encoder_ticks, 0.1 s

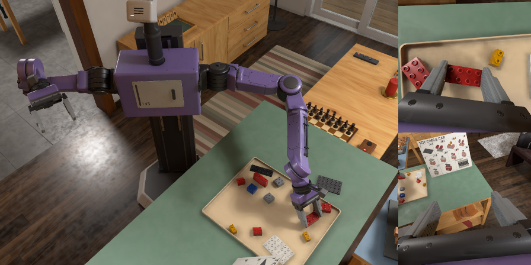R joints 146 100 84 130 87 84 -22, 410 -296 1198, 73 48 -48, 58 -81 7, 94. L joints 95 79 68 87 49 57 39, 574 574 811, 47 30 -83, 53 -85 0, 62. Torso joints 672. Camera 1225 213 2033, -67 -4 -74, 0 100 -5
3704,3188,2998,3529,3036,3004,1796,94,3128,2943,2817,3033,2602,2693,2488,62,672

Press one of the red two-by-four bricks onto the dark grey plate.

3704,3189,2998,3529,3036,3004,1796,94,3136,2946,2819,3037,2602,2704,2479,49,672
